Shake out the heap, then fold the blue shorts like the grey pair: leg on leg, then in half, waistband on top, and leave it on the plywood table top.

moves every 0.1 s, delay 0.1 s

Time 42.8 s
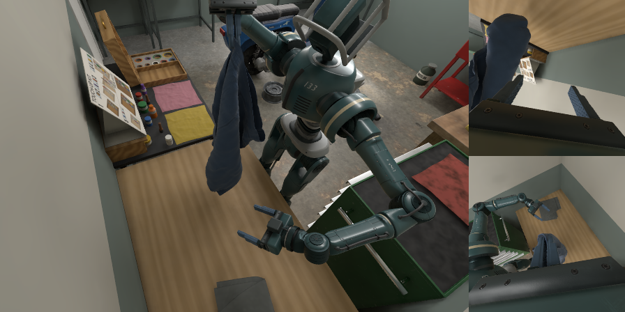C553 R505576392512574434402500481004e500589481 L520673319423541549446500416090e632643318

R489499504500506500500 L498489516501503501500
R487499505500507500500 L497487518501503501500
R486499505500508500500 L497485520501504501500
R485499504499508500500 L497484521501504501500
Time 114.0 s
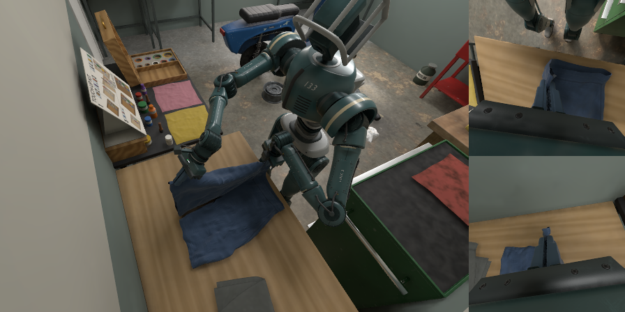C553 R457692358443574465448500585004e499651452 L548714401491598519539521410005e592678329

hold
hold
hold
hold
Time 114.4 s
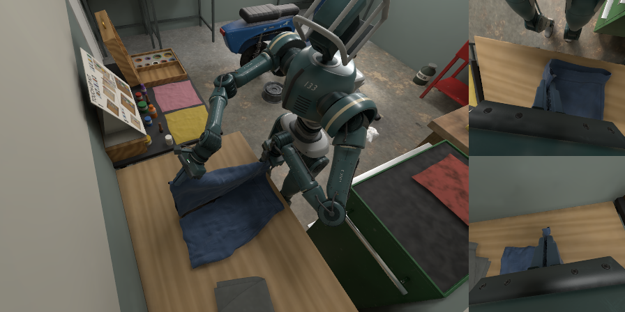C553 R457692358443574465448500585004e499651452 L548714401491598519539521410005e592678329

hold
hold
hold
hold
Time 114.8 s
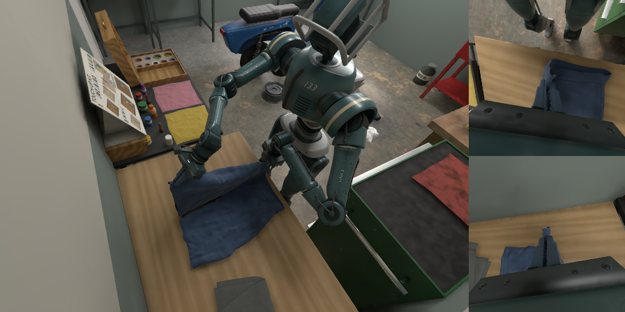C553 R457692358443574465448500585004e499651452 L548714401491598519539521410005e592678329

hold
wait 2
Le497494497
Le492485492
Le489478489
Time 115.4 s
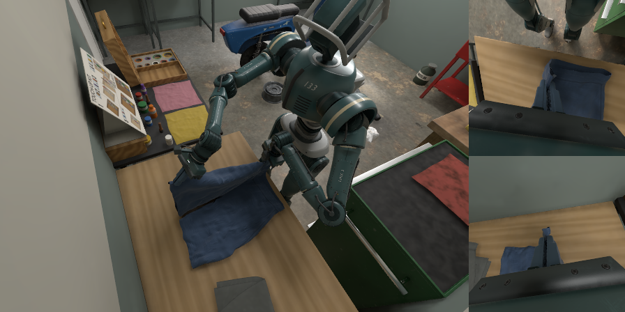C553 R457692358443574465448500585004e499651452 L548714401491598519539521410005e591677328

Le489475489
L501500500e489474490
Le489474491
Le488475493
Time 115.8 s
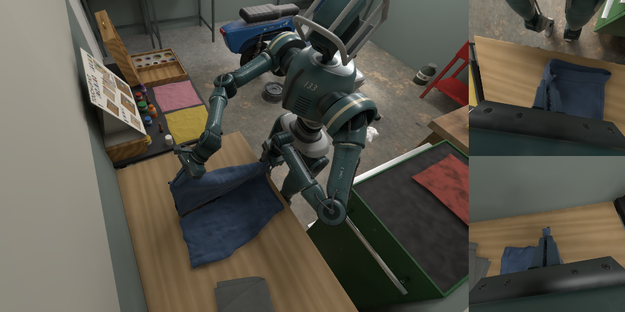C553 R457691358443574465448500585004e499651452 L548714401491598519539521410005e587668324

Le488474494
L500500499e490475495
Le493483498
hold
